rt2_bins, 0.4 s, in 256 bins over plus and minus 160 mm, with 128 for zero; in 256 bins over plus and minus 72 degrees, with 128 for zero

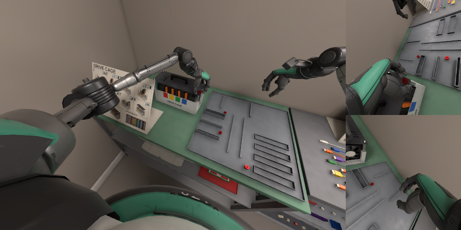R 609 -274 236, 0 -1 -100, 96 27 -1, 28, tips 15 25 124, 24 68 125, 7 68 125, -10 40 66, -21 39 60. L 592 28 182, 1 0 -100, -61 79 0, 26, tips 15 -26 124, 24 -67 125, 6 -67 126, -10 -40 66, -22 -39 60. Base. Head 17 49. Camera 86 22 570, 61 19 -77, 28 -96 -1

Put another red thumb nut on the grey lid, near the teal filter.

0 128 128 128 128 128 128 182 128 128 128 128 128 128 128 128 128 128 128 128 128 128 128 116 117 142 128 128 133 198 128 126 128 128 128 128 127 130 128 128 128 128 128 128 128 128 128 128 128 128
